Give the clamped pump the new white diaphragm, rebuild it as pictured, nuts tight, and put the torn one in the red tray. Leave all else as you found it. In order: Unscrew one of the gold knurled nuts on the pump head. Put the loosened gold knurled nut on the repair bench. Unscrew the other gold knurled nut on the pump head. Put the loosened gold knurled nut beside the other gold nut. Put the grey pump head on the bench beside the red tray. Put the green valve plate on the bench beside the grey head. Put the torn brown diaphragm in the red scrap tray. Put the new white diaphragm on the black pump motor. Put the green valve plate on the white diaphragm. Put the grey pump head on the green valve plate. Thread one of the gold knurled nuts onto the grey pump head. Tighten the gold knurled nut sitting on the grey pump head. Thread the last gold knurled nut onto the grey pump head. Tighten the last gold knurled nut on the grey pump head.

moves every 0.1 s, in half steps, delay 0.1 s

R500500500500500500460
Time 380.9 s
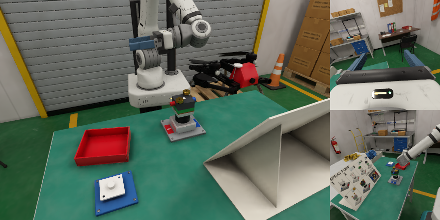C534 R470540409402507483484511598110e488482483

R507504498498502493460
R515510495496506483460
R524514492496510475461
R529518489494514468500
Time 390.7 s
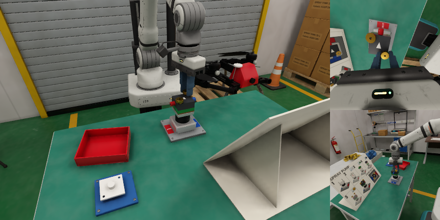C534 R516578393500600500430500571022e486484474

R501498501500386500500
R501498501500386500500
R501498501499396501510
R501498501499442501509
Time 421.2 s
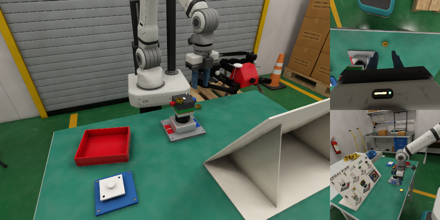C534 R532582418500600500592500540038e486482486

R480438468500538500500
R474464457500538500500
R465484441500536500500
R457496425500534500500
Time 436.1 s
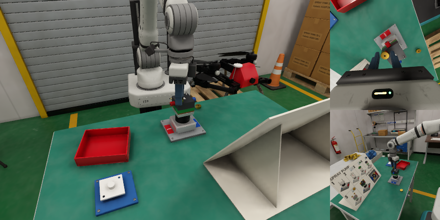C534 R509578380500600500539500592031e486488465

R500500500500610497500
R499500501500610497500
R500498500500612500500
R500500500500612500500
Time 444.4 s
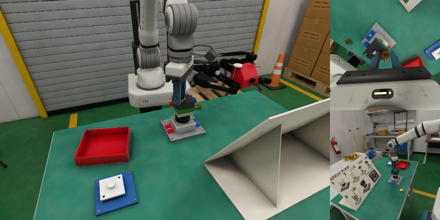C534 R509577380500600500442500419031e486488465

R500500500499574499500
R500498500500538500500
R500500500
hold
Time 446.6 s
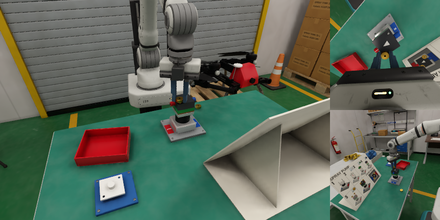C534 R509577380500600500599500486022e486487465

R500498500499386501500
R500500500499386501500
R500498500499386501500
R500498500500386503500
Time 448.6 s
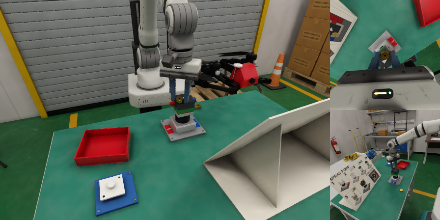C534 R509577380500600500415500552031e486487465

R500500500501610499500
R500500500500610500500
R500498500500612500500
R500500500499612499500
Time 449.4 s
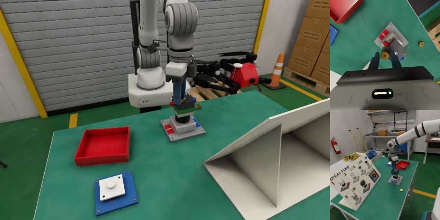C534 R509577380500600500548500588031e486487465

R500498500500612500500
R500498500500610500500
R500500500499610499500
R499500501499610499500
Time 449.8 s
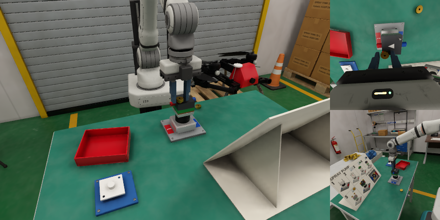C534 R509577380500600500599500515031e486487465

R499500501501610499500
R500500500501612499500
R500500500500612500500
R501500501499610499500
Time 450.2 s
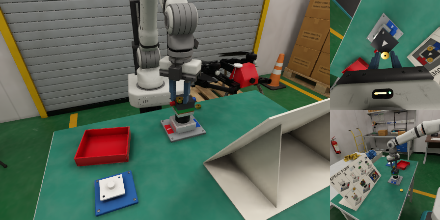C534 R509577380500600500584500446031e486488465

R500500500499610499500
R499500499500610500500
R500498500500610500500
R501498501499612499500
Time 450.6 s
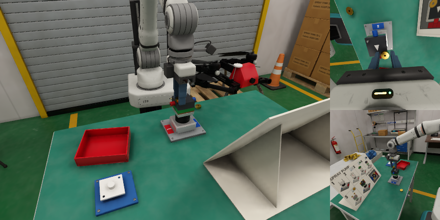C534 R509577380500600500519500402031e486488465

R500500500499612499500
R500500500500610497500
R500500500501610499500
R499500501500604500487
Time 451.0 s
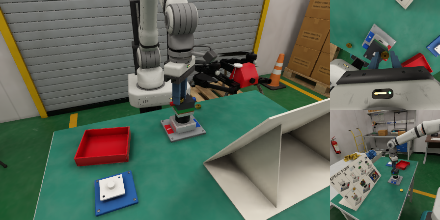C534 R509577380500600500434500425031e486487465

R500500500500574500500
R500500500500538500500
R500500500500514500500
hold
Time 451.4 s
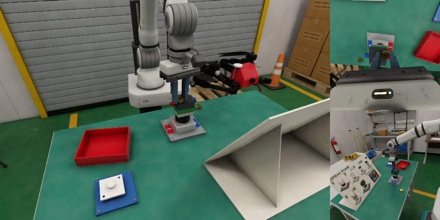C534 R509577380500600500412500453024e486488465

hold
R500500500500500500492
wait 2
R500500500500454500500
R500500500500408500500
R500500500499388501500
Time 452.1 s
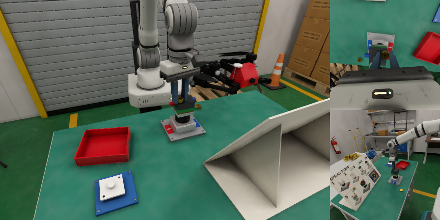C534 R509577380500600500418500443023e486488465

R500500500499388501500
R500500500500388500500
R500500500500386500500
R500500500499386501500
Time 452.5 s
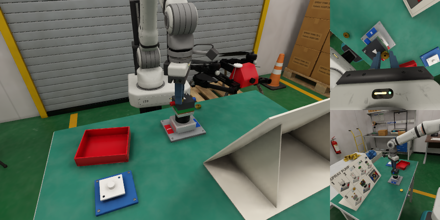C534 R509577380501600500496500400023e486487465

R500500500500386503500
R500500500500386503500
R500500500500388500500
R500500500500388500500
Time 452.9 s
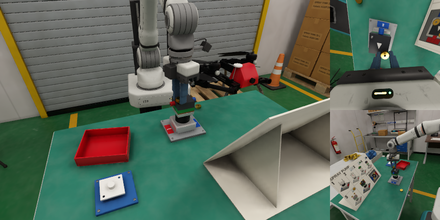C534 R509577380500600500572500430023e486487465

R500500500500386500500
R500500500499386501500
R500500500500388503500
R500500500500388503500
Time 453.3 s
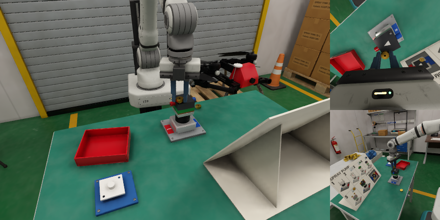C534 R509577380500600500600500495023e486487465

R500500500501386501500
R500498500500386500500
R500496500499388501500
R499496501499390501500
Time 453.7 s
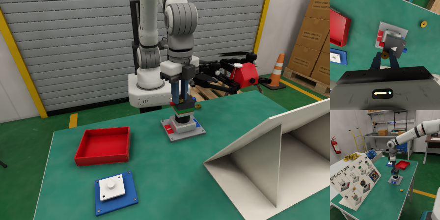C534 R509577380500600500571499571023e486488465

R500496503499396501500
R500498500500434500500
R500498500500476500500
R500500500500496500500
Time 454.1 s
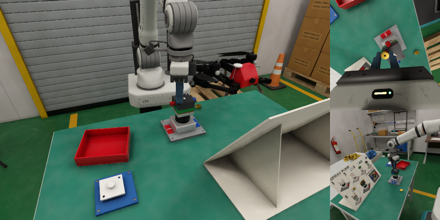C534 R509577380500600500509500600023e486487465

hold
R500498500
hold
R500490500500502500500
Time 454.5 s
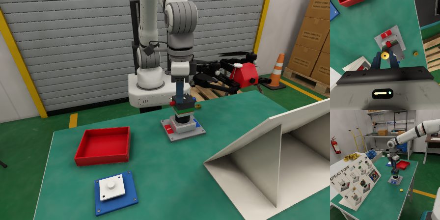C534 R509577380500600500508500600023e486487465

R501480501500506500500
R510474509500516500500
R522476520500528500500
R538484532500534500500
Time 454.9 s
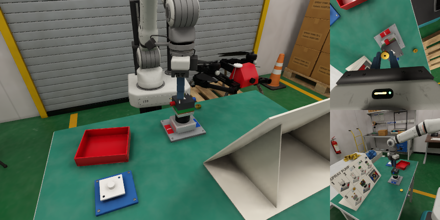C534 R511573381500600500517500599023e486487467

R547494541500536500500
R550498543500536500500
R551500545501536499500
R551498545501536499500
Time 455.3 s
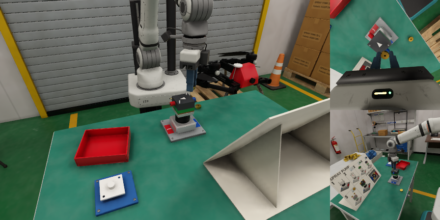C534 R521571390500600499542501591023e488485472

R551500545501536499500
R551500542501536499500
R548500542501536499500
R541502535500536500500
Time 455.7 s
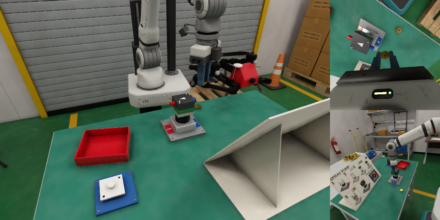C534 R531571399500600500565500576023e489484477

R532508527499536499500
R525518520500536497500
R521528519501536499500
R518538516500536500500
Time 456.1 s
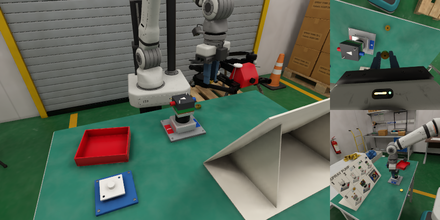C534 R538575405500600500584500554023e491484479

R516548512500536500500
R510558509501536499500
R507566507501536499500
R504572504500536500500
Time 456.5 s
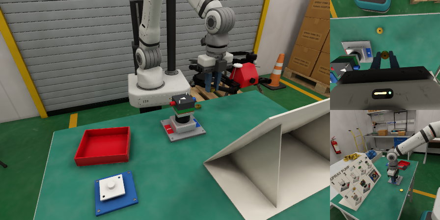C534 R541587408500600500596500529023e494485475

R503572503500536500500
R501570501500536500500
R500564500499534499500
R500556500499526499500
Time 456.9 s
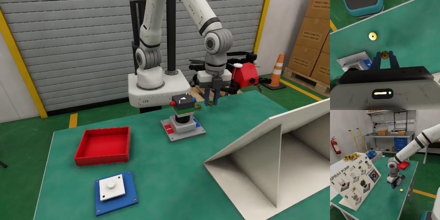C534 R541601408500600500600500506023e498487470

R500544500500516500500
R500528500500508500500
R499518501
hold
